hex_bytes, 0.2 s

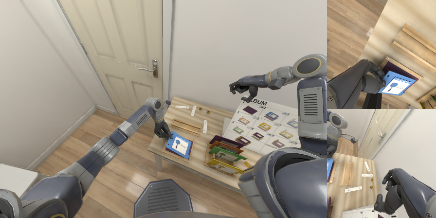R 360 374 381, 0 100 0, -54 0 84, 19, tips 17 23 106, 17 70 107, 6 44 74, -10 40 66, -21 39 60. L 41 619 287, 62 46 -63, 41 -88 -24, 0, tips 15 -42 124, 24 -55 125, 6 -55 125, -10 -42 56, -22 -42 51. Base. Camera 675, 0 77 63, 100 0 0

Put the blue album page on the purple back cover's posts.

800800800800800800CDE8008008008008008008008008008008008008008008008037EC80A82A8017FBFFF800800800800800800800800800800800800800800800800800800
